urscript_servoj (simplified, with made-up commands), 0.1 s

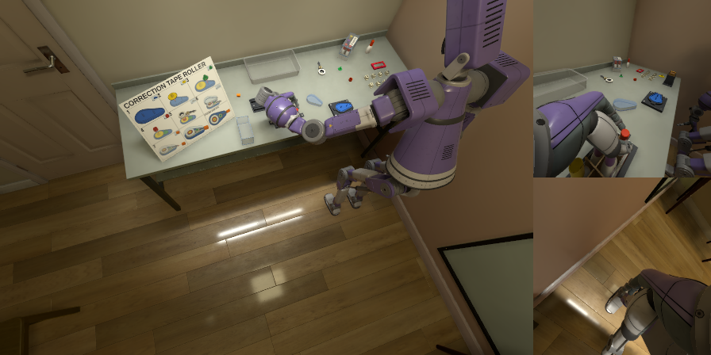R joints 12 19 -41 38 -130 23 -9, 76 -242 410, 48 19 -86, -87 -1 -49, 96, tips 15 -12 123, 21 106 124, 4 106 125, -13 107 122. L joints 35 57 2 63 106 -100 -46, 361 419 880, -43 -49 -76, -76 65 1, 12, tips 15 -27 125, 15 -64 126, 7 -44 69, -10 -42 60. Torso joints 448. Base. Camera -333 856 1917, 34 -16 -93, -31 -95 5
right: servoj([0.2037, 0.3383, -0.7219, 0.6605, -2.2692, 0.4048, -0.1615])
right: rq_move(0)
right: set_thumb([0.015, -0.012, 0.123])
right: set_index([0.021, 0.106, 0.124])
right: set_middle([0.004, 0.106, 0.125])
right: set_ring([-0.013, 0.107, 0.122])
left: servoj([0.6034, 0.9965, 0.0321, 1.0993, 1.8491, -1.7410, -0.8049])
left: rq_move(223)
left: set_thumb([0.015, -0.027, 0.125])
left: set_index([0.015, -0.064, 0.126])
left: set_middle([0.007, -0.044, 0.069])
left: set_ring([-0.010, -0.042, 0.060])
set_torso([0.448])
set_base([0.000, 0.000, 0.0000])

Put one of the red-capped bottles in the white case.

left: servoj([0.5891, 1.0145, 0.0534, 1.1356, 1.8695, -1.7499, -0.7682])
left: set_thumb([0.016, -0.027, 0.125])
left: set_index([0.015, -0.065, 0.126])
left: set_middle([0.006, -0.044, 0.069])
set_base([0.000, 0.000, -0.0004])
